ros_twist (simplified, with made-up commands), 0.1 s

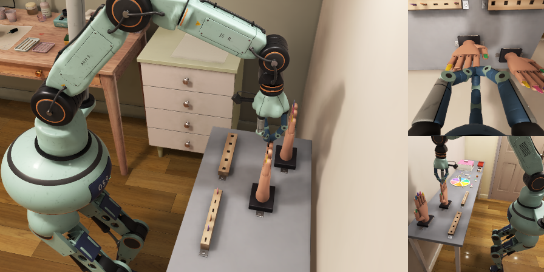R 557 76 231, 7 0 -100, 48 88 3, 0, tips 0 -8 146, 7 4 146, -7 4 147. Base. Camera 588 -789 938, -19 74 -64, 97 25 1

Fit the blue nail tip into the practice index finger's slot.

twist: {linear: {x: -0.009, y: 0.004, z: -0.016}, angular: {x: 0.00, y: 0.00, z: 0.00}}
gripper: {position: 0.000}
thumb: {thumb_x: 0.000, thumb_y: 0.000, thumb_z: 0.000}
index: {index_x: 0.000, index_y: 0.000, index_z: 0.000}
middle: {middle_x: 0.000, middle_y: 0.000, middle_z: 0.000}
cmd_vel: {linear: {x: 0.000, y: 0.000}, angular: {z: 0.00}}
